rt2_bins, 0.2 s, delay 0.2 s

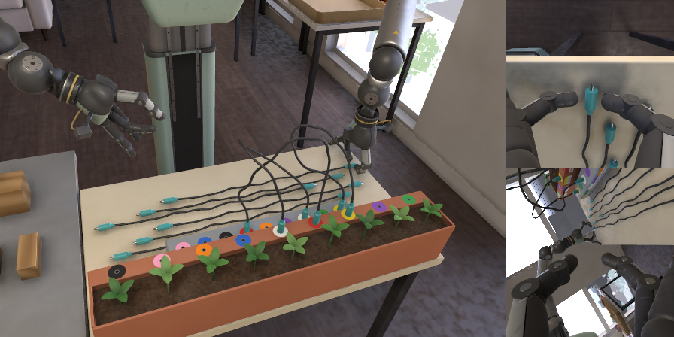R 449 -187 240, 25 86 -45, -39 -33 -86, 27, tips 0 -23 145, 23 101 131, 0 21 147, -23 102 130. L 469 349 9, 0 0 -100, 100 -9 0, 24, tips 0 22 129, 23 -100 131, 0 -20 130, -23 -101 131. Base. Camera 1162 -278 711, -70 32 -64, 36 93 7

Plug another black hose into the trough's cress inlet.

0 128 128 128 128 128 128 200 128 128 128 128 128 128 128 128 128 128 128 128 128 128 124 128 128 128 206 128 128 128 128 128 128 128 128 128 128 128 128 128 128 128
